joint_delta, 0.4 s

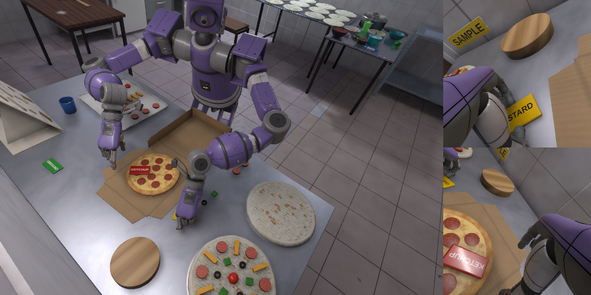R joints 93 39 -62 106 50 -77 40, 568 -92 91, 0 0 -100, 95 33 0, 49, tips 16 4 124, 15 91 125, 6 44 72, -10 41 64. L joints 101 43 -88 88 43 -63 69, 631 207 -4, 0 0 -100, -98 -20 0, 22, tips 16 -20 106, 17 -70 107, 6 -44 72, -10 -40 64. Torso joints 406. Base. Camera 959 380 759, -67 -18 -72, -38 92 12

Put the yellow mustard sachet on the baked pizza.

R490566538421500518491501t500499500i500499500m500500501r500500501 L497498498495499503500484t500496499i501504499m500500496r500500496 B500500500
